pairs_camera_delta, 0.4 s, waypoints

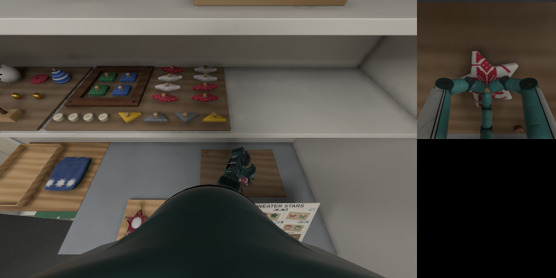R 227 239 917, 0 56 83, -86 -41 29, 7, tips 0 -11 135, 11 6 135, -10 6 135. Base. Camera 922, 0 -56 -83

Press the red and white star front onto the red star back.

position x=+0 y=-7 z=-11 grip=-7 thumb thumb_x=+0 thumb_y=+8 thumb_z=-6 index index_x=-11 index_y=-7 index_z=-9 middle middle_x=+11 middle_y=-6 middle_z=-8 | base forward=+0 left=+0 turn_left=+0.0
